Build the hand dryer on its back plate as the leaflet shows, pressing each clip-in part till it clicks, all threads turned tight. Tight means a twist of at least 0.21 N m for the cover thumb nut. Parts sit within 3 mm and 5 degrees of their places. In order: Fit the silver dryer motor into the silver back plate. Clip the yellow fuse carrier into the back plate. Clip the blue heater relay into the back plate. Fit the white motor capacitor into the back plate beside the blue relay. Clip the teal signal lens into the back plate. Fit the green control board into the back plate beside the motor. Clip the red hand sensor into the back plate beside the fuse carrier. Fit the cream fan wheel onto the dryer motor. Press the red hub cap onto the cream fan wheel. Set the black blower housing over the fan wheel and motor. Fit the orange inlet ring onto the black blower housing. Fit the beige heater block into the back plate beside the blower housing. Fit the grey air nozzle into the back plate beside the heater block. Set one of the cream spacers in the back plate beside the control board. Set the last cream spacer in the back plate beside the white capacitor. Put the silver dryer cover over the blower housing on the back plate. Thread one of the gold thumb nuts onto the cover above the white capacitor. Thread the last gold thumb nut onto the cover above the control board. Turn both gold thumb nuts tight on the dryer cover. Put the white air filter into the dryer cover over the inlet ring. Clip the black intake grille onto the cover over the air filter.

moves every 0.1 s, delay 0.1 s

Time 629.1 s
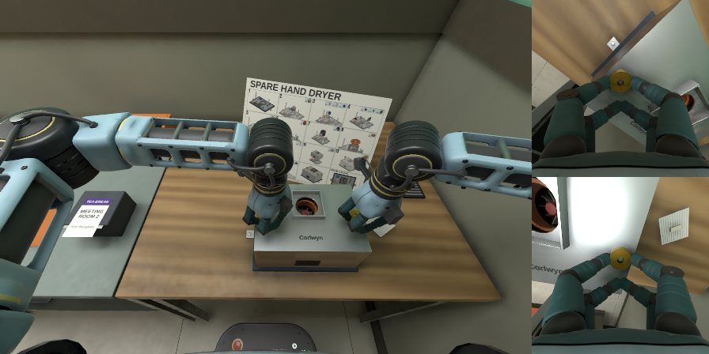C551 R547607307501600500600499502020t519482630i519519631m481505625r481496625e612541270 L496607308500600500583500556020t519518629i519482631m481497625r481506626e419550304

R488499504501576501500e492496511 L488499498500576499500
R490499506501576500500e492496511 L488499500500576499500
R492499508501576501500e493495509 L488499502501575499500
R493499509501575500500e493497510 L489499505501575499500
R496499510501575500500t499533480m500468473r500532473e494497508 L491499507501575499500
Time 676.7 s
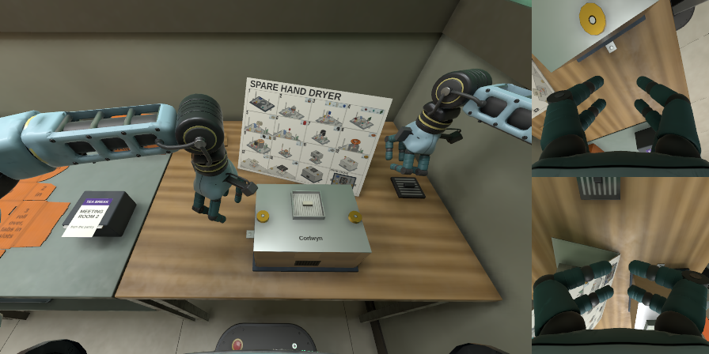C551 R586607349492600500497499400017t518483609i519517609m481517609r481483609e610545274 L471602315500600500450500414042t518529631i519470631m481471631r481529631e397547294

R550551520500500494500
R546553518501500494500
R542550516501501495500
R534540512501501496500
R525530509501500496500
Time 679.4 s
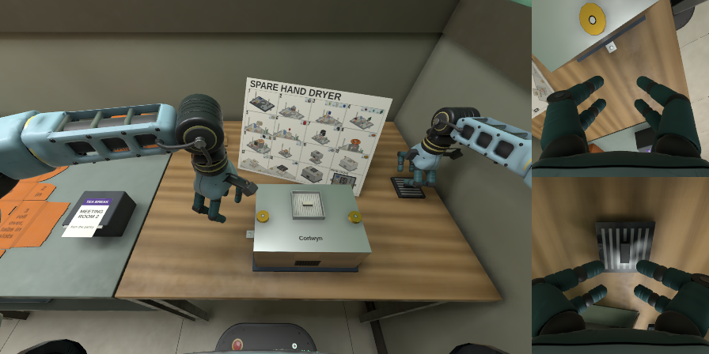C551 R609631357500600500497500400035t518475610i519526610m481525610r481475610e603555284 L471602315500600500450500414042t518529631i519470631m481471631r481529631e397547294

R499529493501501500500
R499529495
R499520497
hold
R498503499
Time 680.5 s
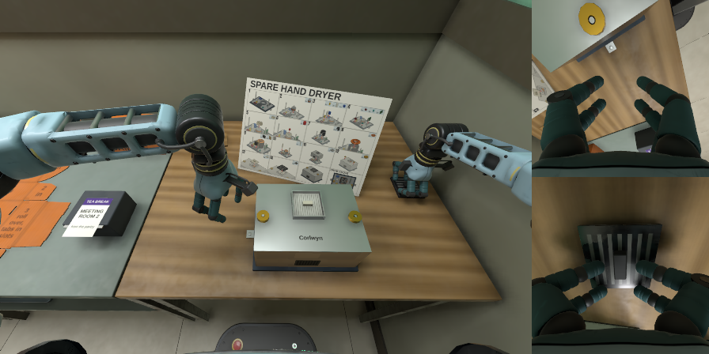C550 R609641356500600501496501400029t518477609i519523609m481523609r481477610e602559284 L471602316500600500450500414042t518529631i519470631m481471631r481529631e397547294

Rt500505500i500495500m500495500r500506500
Rt500505500i500495500m500495500
Rt500505500i500495500m500495500r500505500
Rt500505500i500495500m500495500r500505500
Rt500505500i500495500m500495500r500505500
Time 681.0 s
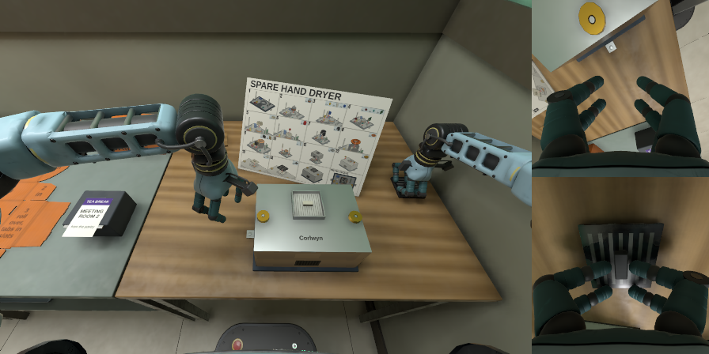C551 R608641356500600501496501400016t518484609i519516609m481517609r481483609e602559284 L471602316500600500450500414042t518529631i519470631m481471631r481529631e397547294

Rt500505500i500495500m500495500r500505500
Rt500505500i500501500m500495500r500505500
Rt500499500m500495500r500505500
Rm500495500r500505500
Rm500495500r500505500
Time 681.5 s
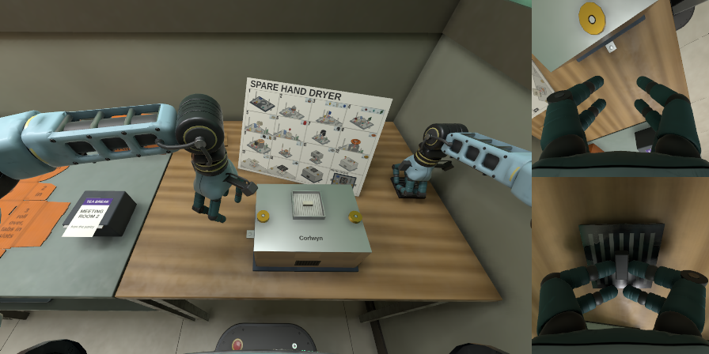C551 R608641356500600501496501400012t518487608i519515608m481509609r481490609e602560284 L471602316500600500450500414042t518529631i519470631m481471631r481529631e397547294

Rm500495501r500505501
Rm500501500r500499500
Rt500508495i500488492m500490491r500510491
Rt500515487i500478480m500481479r500519479
Rt500518482i500475472m500477471r500523471
Rt500517484i500476474m500478473r500522473
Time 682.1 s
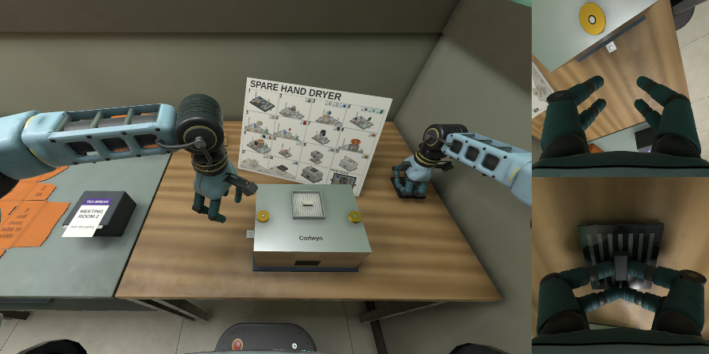C551 R608642356499600501496500400007t518489606i519512606m481504606r481495606e602560284 L471602315500600500450500414042t518529631i519470631m481471631r481529631e397547294

Ri500477475m500479474r500522474
Rt500516486i500477476
hold
hold
R493485497
R484470494499500500500e508481494
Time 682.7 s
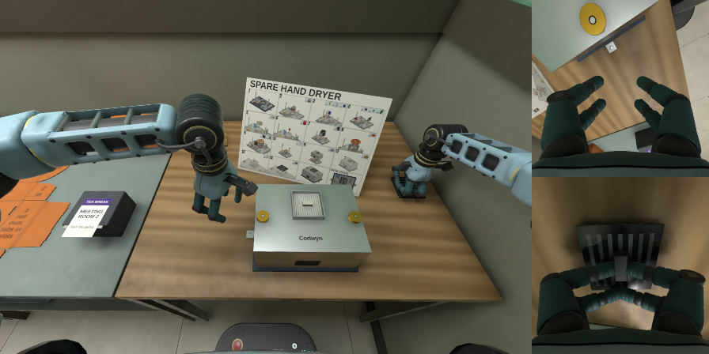C551 R608641356499600500496500400006t519489606i519512606m481504606r481496606e602559283 L471602315500600500450500414042t518529631i519470631m481471631r481529631e397547294

R470455488
R458447483
R449443479
R444443478500499500500
R439449476
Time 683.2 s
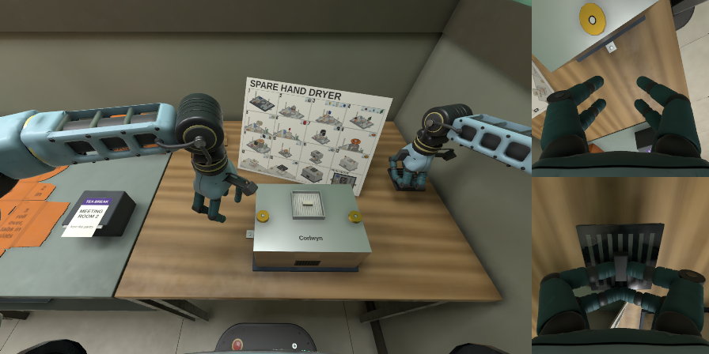C551 R593622350500600501496501400006t519489606i519512606m481504606r481496606e609548277 L471601315500600500450500414042t518529631i519470631m481471631r481529631e397547294

R434458474499499500500
R428468472
R425476471e491487510
R423482470499499500500
R422485470
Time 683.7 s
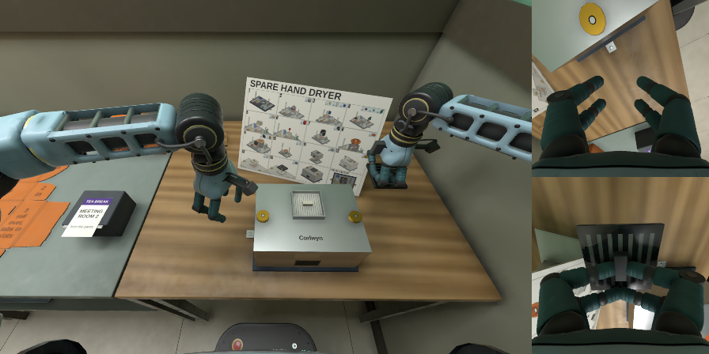C551 R565609340501600500497500400006t519489606i519512606m481504606r481496606e608543277 L471601316500600500450500414042t518529631i519470631m481471631r481529631e397546294

R421486470
R421487470
R421489469499499501500
R422491469e464490530
R425494470e459489530
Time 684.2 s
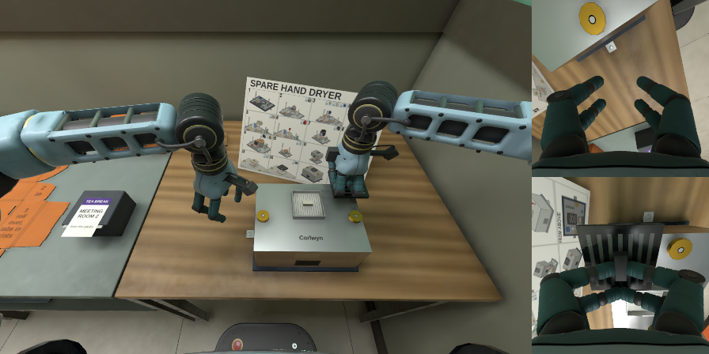C551 R535604329501600500498500400006t519489606i519512606m481504606r481496606e598539287 L471601315500600500450500414042t518529631i519470631m481471631r481529631e397546294

R429497472500499501500
R442504477
R457508482
R475509489
R488505494
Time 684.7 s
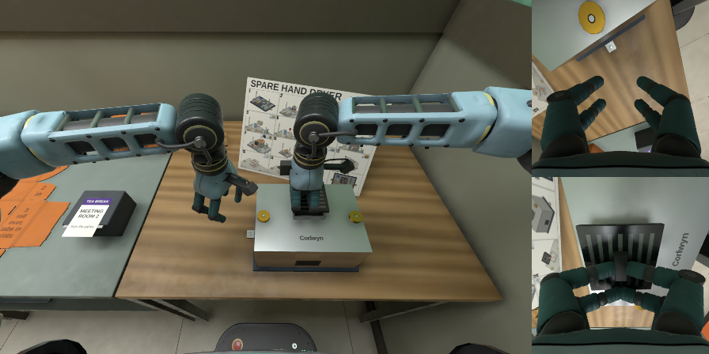C551 R514605321501600500498500400006t519489606i519512606m481504606r481496606e585537296 L471602315500600500450500414042t518529631i519470631m481471631r481529631e398547294

R496502497
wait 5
R501500499
hold
hold
R502500499499500499500
R504500500498500498500
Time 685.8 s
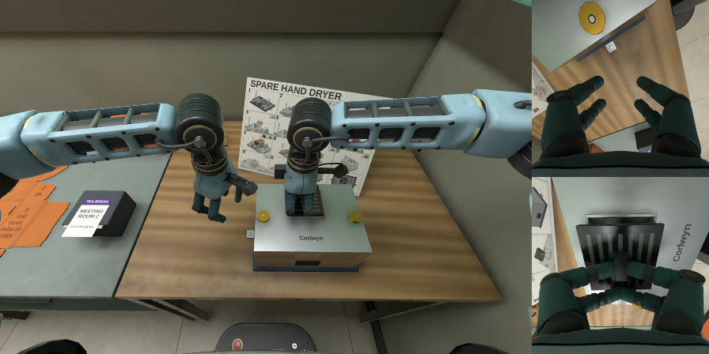C551 R512606320500600500498500400006t519489606i519512606m481504606r481496606e584537296 L471602315500600500450500414042t518529631i519470631m481471631r481529631e398547294

R506501500497500497500
R507501500496500497500
R507501499496500497500
R506502499
R504503499498500498500i500477474
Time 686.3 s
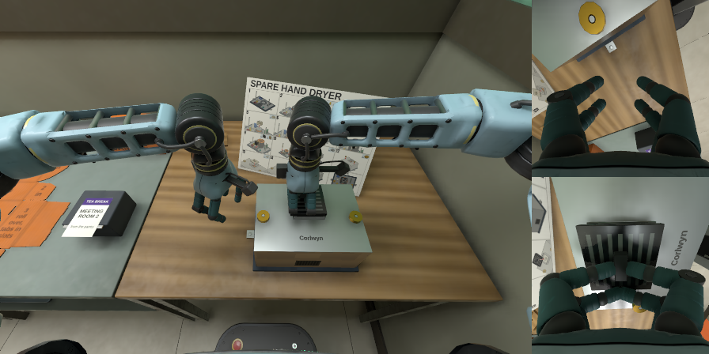C551 R515607320504600495498495400006t519489606i519512606m481504606r481496606e583538297 L471602315500600500450500414042t518529631i519470631m481471631r481529631e398547294

R503503498
R503502497
R502502497501500501500
R502502497503500503500
R501502498504500505500
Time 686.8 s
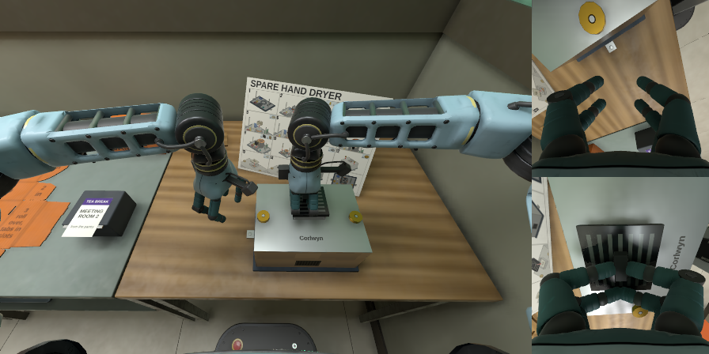C551 R516608320504600494498495400006t519489606i519512606m481504606r481496606e584538296 L471602315500600500450500414042t518529631i519470631m481471631r481529631e398547294

R501503499505500505500
hold
hold
hold
hold
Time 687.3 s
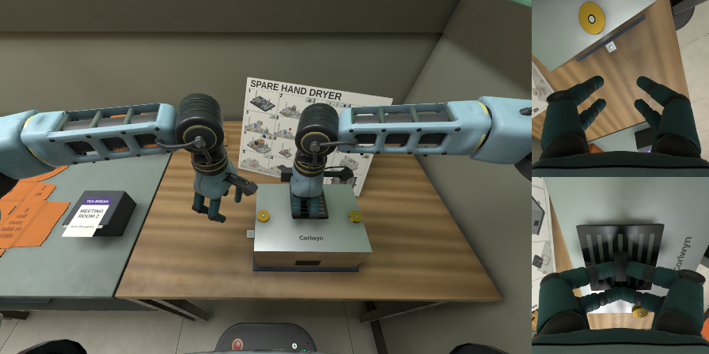C551 R516609320500600499498499400006t519489606i519512606m481504606r481496606e587539295 L471602316500600500450500414042t518529631i519470631m481471631r481529631e398547294

R501504499
R501507499
R501510499
R501513499
R501514499t500516486i500477476
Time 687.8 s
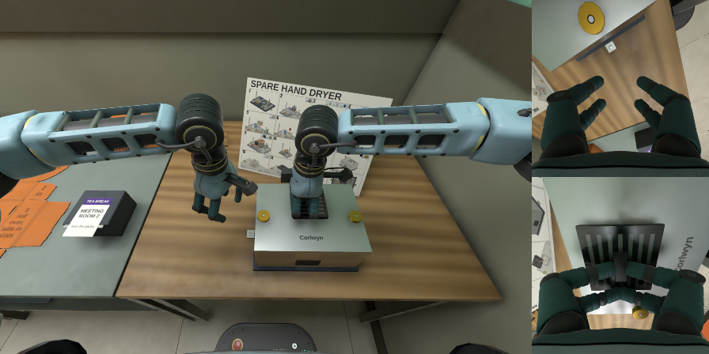C550 R516610321500600500498500400006t519489605i519512605m481504606r481496606e587540296 L471602316500600500450500414042t518529631i519470631m481471631r481529631e398547295

R501515499
hold
R502513499
R502509499
R502504499
R502501499
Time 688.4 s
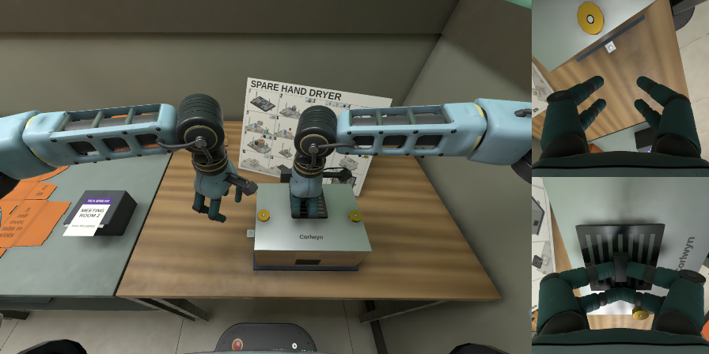C550 R516610321500600500498500400006t519490605i519512605m481504606r481496606e587540296 L471602316500600500450500414042t518529631i519470631m481471631r481529631e398547295

R502500499
hold
R501500499
hold
hold
R501499499
R501498499
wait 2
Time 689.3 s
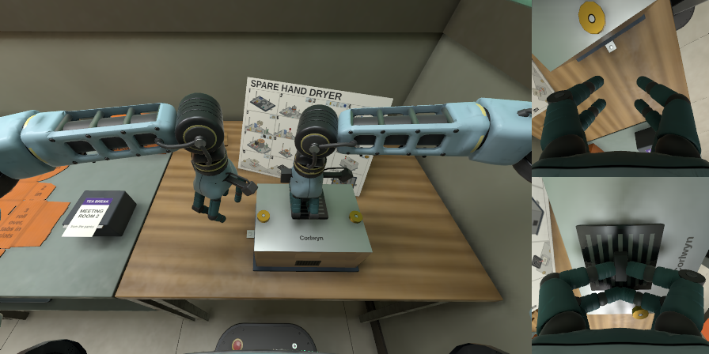C551 R516609320500600499498499400006t519489606i519512606m481504606r481496606e587539295 L471601315500600500450500414042t518529631i519470631m481471631r481529631e398547294

hold
Rt500509494i500486489m500487489r500513489
R501498499t500500499i500500499m500501500r500500499
Rt500498500i500502500m500502500r500498500
Rt500496499i500504499m500504499r500496499
R501499499t500491500i500509500m500513500r500487500
Rt500489501i500511501m500513501r500487501
Rt500494502i500507502m500511502r500489502
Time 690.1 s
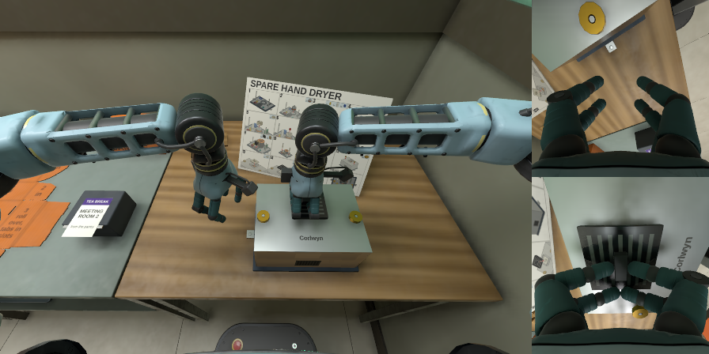C551 R516609320500600499498499400021t519482607i519519607m481513607r481487607e587539295 L471601315500600500450500414042t518529631i519470631m481471631r481529631e398547294

Ri500501502m500506502r500494502
hold
Rt500501502m500502501r500498501
R500500499r500498501
hold
Rt500500501
hold
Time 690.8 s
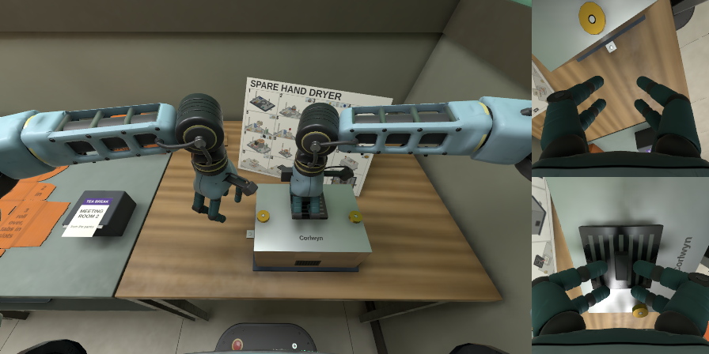C551 R516608320500600499498499400027t519479609i519522609m481521609r481478609e587539295 L471602315500600500450500414042t518529631i519470631m481471631r481529631e398547294

R502494497
R505483494
R513471486501500500500
R525464476t500500499
R535463467 L500499498
R541465461e542488462
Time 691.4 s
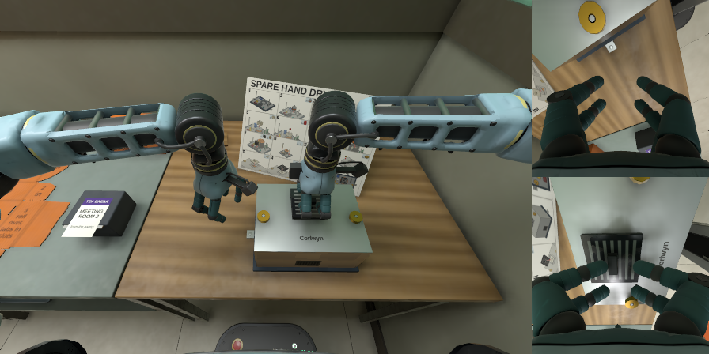C551 R522599314499600501498501400027t519479609i519522609m481521609r481478609e595535289 L471602315500600500450500414042t518529631i519470631m481471631r481529631e398547294

R539470463
R532476469
R522483478
hold
hold
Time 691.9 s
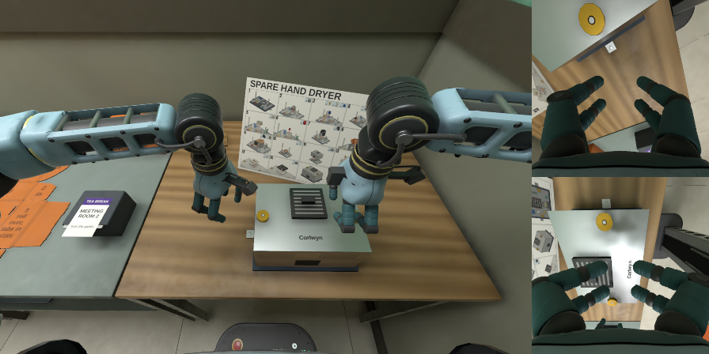C551 R534589304499600501498501400027t519478609i519522609m481521609r481478609e606533277 L471601316500600500450500414042t518529631i519470631m481471631r481529631e397547294

hold
R500499498
hold
hold
hold
R500500499
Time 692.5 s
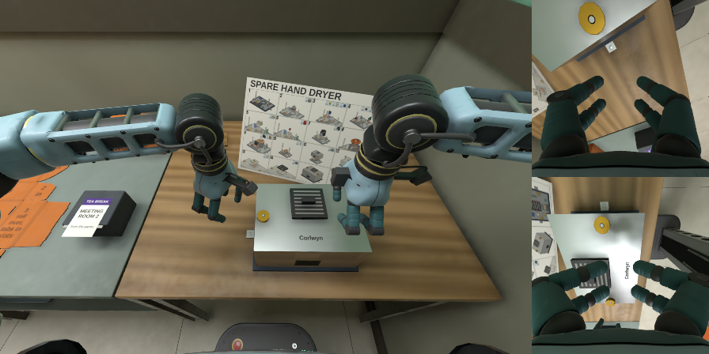C551 R534589303500600500498500400027t519478609i519522609m481521609r481478609e606533277 L471601315500600500450500414042t518529631i519470631m481471631r481529631e397547294

hold
hold
hold
hold
hold
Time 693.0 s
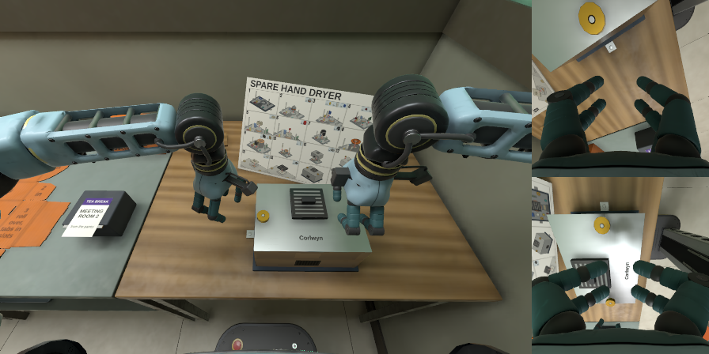C551 R534589303500600500498500400027t519478609i519522609m481521609r481478609e606533277 L471601315500600500450500414042t518529631i519470631m481471631r481529631e397547294

hold
hold
hold
hold
hold
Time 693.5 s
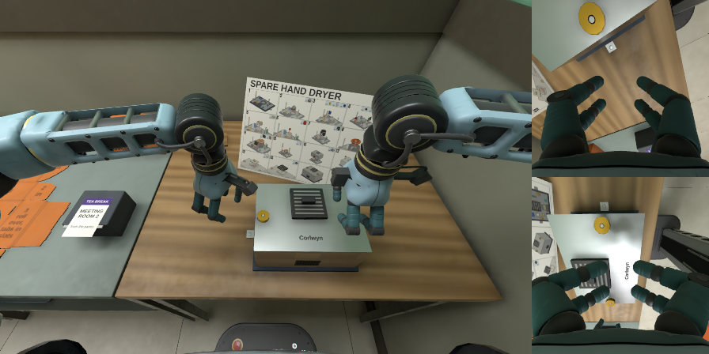C551 R534589303500600500498500400027t519478609i519522609m481521609r481478609e606533277 L471601315500600500450500414042t518529631i519470631m481471631r481529631e397547294

done
